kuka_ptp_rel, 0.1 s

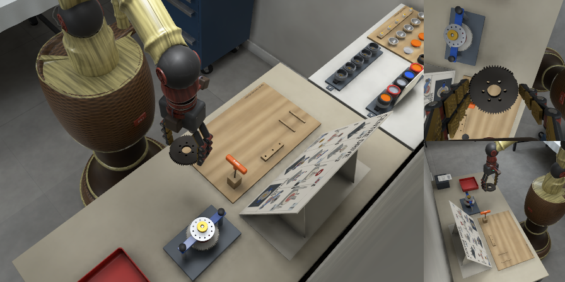R joints 15 4 27 92 1 57 67, 552 -136 259, 0 1 -100, -99 -14 0, 87. Torso joints 248. Base. Camera 908 -507 1039, -34 45 -83, 79 61 1

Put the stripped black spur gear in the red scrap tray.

PTP_REL {A1 2.28, A2 1.29, A3 -0.17, A4 -1.25, A5 0.07, A6 -0.07, A7 -4.36}
GRIP(77.9)
